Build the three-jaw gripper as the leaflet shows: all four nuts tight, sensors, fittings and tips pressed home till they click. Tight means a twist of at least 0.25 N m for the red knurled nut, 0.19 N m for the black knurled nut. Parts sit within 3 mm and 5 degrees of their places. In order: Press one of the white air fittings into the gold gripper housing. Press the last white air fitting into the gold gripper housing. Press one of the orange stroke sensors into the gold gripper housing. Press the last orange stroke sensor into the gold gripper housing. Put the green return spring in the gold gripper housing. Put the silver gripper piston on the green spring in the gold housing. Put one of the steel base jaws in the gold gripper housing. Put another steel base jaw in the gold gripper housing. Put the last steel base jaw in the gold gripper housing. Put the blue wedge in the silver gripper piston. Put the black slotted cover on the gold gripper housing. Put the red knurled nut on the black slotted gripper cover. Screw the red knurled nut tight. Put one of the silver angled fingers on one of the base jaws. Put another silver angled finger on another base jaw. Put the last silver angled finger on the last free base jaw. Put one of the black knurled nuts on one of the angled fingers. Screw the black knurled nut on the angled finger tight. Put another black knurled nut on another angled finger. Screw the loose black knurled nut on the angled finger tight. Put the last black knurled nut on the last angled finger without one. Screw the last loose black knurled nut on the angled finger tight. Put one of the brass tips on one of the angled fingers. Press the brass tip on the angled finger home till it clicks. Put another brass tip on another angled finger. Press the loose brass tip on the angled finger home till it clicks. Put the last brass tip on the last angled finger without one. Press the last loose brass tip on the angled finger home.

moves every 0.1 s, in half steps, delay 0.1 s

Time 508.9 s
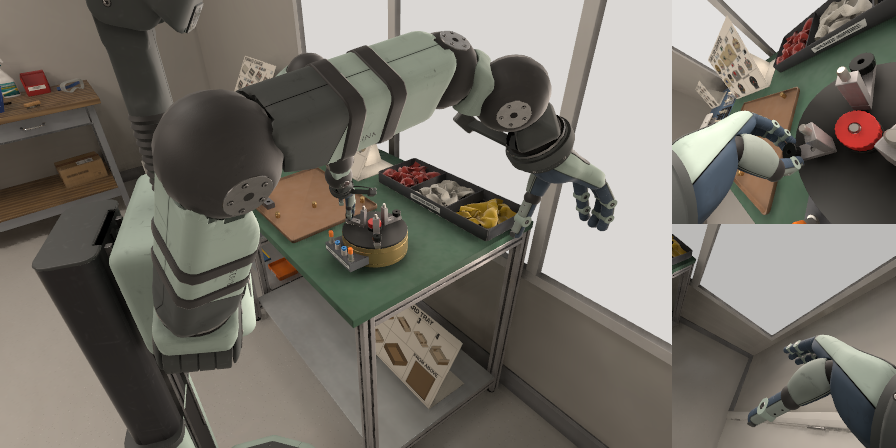C532 R562570360500600500598500522081t513490603i518589604m503589605r489590602e476524322 L499658516500600501481500402016t513476604i520448605m505447606r492464547e482546466

L495498503500586500500
L495498503500580500500t499487496m500506498
L497498503500582500500i499507498
L496498505500584500500t498487496
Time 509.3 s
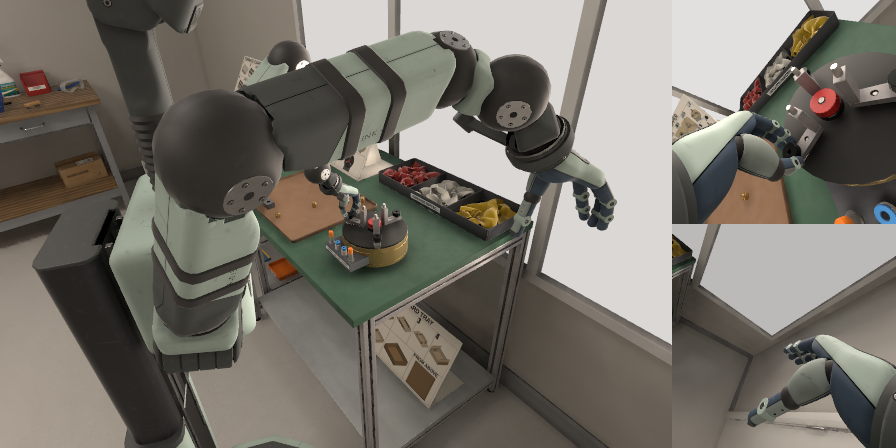C532 R562570360500600500598500522081t513490603i518589604m503589605r489590602e476524322 L499658516499600501424500434016t514476604i520448606m504447606r492464547e471543483

L497498503499566497500
L495498503499538497500
L497498503500518500500
L497498503
